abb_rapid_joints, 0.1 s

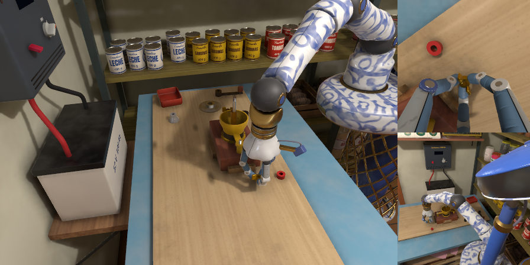R joints -30 57 7 63 -7 61 6, 562 329 47, 0 -1 -100, 86 51 -1, 12, tips 0 -13 147, 14 8 146, -11 6 147. Torso joints 554. Base. Camera 771 828 593, -9 -80 -60, -99 14 -5
MoveAbsJ [-29.9,57.3,6.7,62.5,-6.6,60.9,6.3], vmax, fine, tool0;
g_MoveTo 11.8;
Set_thumb [0.0,-13.3,146.7];
Set_index [13.7,8.0,146.2];
Set_middle [-11.1,5.8,146.6];
Set_torso [554.5];
Set_base [0.0,0.0,0.0];

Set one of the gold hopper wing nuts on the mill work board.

MoveAbsJ [-29.9,58.2,6.6,63.1,-6.7,59.2,6.4], vmax, fine, tool0;
g_MoveTo 0.0;
Set_thumb [0.0,-1.4,140.7];
Set_index [-0.2,-1.0,138.2];
Set_middle [2.9,-3.0,137.6];
Set_base [-0.1,0.0,0.0];
